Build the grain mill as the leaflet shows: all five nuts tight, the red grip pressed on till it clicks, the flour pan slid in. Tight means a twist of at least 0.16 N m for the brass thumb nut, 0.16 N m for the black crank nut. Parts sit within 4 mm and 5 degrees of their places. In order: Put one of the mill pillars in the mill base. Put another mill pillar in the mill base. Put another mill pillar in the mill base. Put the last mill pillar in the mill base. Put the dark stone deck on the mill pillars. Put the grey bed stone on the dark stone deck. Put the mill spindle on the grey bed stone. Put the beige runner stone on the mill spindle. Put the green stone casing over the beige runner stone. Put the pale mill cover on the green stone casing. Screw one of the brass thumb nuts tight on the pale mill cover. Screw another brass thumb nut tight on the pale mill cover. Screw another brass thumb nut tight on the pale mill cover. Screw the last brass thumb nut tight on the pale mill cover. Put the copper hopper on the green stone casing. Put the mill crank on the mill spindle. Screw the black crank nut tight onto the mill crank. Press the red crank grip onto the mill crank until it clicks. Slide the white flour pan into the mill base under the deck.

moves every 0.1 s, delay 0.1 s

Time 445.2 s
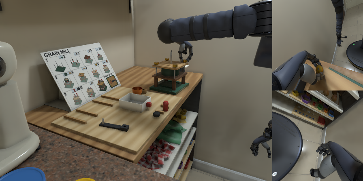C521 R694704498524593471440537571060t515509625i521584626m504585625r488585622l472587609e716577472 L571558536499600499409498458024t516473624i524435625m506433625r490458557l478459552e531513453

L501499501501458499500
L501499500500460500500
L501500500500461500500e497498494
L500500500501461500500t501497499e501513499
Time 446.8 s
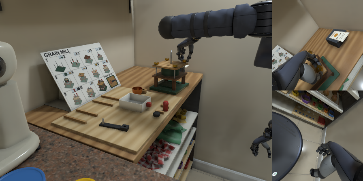C521 R694704498524593471440537571060t515509625i521584626m504585625r488585622l472587609e717577471 L571558536500600499558499418019t517469623i524435625m505436624r490459560l479460555e532509455

L501500501500550499500t500481494i498512497r500499497l500500498e485497472
L501500501501546499500
L501500501501542499500r499499498l500499498
L501500500500541499500
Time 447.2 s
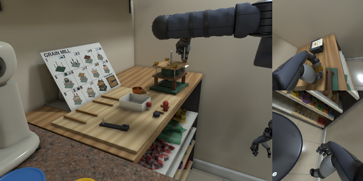C521 R694704498524593471440537571060t515509625i521584626m504585625r488585622l472587609e716577472 L571558536499600498495498400019t517469624i524435625m506436625r490458557l478459553e525508444

L501500500500541499500
L502500500500541500500t501482494i498510497m500506497
L501500500500543500500e511506520
L501500500500547500500
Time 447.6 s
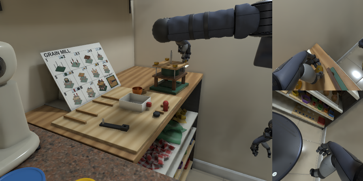C521 R694704498524593471440537571060t515509625i521584626m504585625r488585622l472587609e716577472 L571558536500600499433499426019t517470624i524436625m506436625r490457556l478458551e527511446

L502500500500551500500
L502500500500554500500e530499543
L502500500499547499500t501480493
L502500499499526500500
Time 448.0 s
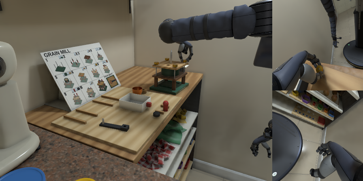C521 R694704498524593471440537571060t515509625i521584626m504585625r488585622l472587609e717577471 L571558536500600500400500491019t517470624i523435625m506436624r490457556l478458551e536512460

hold
hold
Lt500482494i499509497m500505499
L502500499t500492498i499504499m500502499
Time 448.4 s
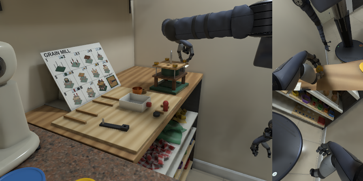C521 R694704498524593471440537571060t515509625i521584626m504585625r488585622l472587609e717577471 L571558536500600500401501514019t518470624i523435625m506436624r490457556l478458551e541512466

Lt500501500i500499500m500499500
Lt500502500i500498500m500498500
Li500498500m500498500
hold
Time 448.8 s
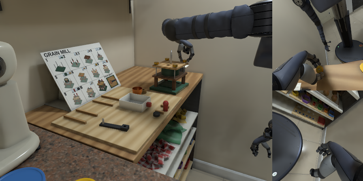C521 R694704498524593471440537571060t515509625i521584626m504585625r488585622l472587609e717577471 L571558536500600499401500514023t518473624i523435625m506436624r490457556l478458551e541512466

L500501500500499500500
L499501500500481500500
L499500500500459501500t501498500e472502465
L499500498500449501500
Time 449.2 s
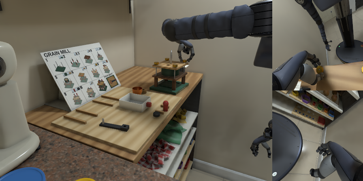C521 R694704498524593471440537571060t515509625i521584626m504585625r488585622l472587609e717577471 L572558536500600499400500503026t518474624i523433625m506435624r490457556l478458551e539512464

L500499498501447500500t501497499e472490459
L501499499501451499500t500499499
L501499500501457500500t500501500e485480475
L501500501501461500500
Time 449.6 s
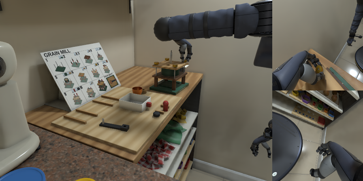C521 R694704498524593472440537571060t515509625i521584626m504585625r488585622l472587609e716577472 L571558536499600499425499434024t518473624i523433625m506434625r490457556l478458551e527509448

L500499500501462500500e495487491
L500500499500462500500e498505495
L500500500500461500500t499500500m500499500r500501502l500501502e503521503
L500500501500456500500e507525510
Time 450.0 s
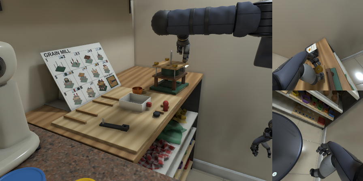C521 R694704498524593471440537571060t515509625i521584626m504585625r488585622l472587609e717577471 L571558536499600499466499406025t518474624i523433625m506434625r490457556l478458551e525505443

L500500500500450500500
L500500500500446501500r500500501
L500500501500445501500t498499501i500501501m501501501r500501508l501502507
L501500501500445501500t498496501i500503501m500503501e529506540
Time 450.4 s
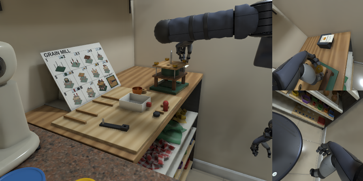C521 R694704498524593471440537571060t515509625i521584626m504585625r488585622l472587609e717577471 L571558536501600499543499410025t517474624i523433625m506433625r490458558l478459553e530512451

L501500500499447501500t498496500i500504500m500504500e530496539
L500500500499481501500t499495498m500502499l501500501e511485517
L500500500499525501500t501487496i499506498m500506497r500500498l501500498
L499500498499549500500t502484495i499506498m500507497r500500497
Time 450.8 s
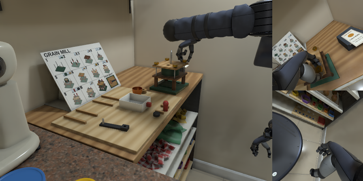C521 R694704498524593471440537571060t515509625i521584626m504585625r488585622l472587609e716577472 L572558536500600500587500451021t515472625i523436626m506434626r490459566l479461560e538511464

L498499497499555500500t502482495i499507498m500509497l501500497
L499499498500554500500t501479493i499509497m500511496r500500497
L499500500500552499500t499481494r500500497l501500497
L499499500500549499500i499510497
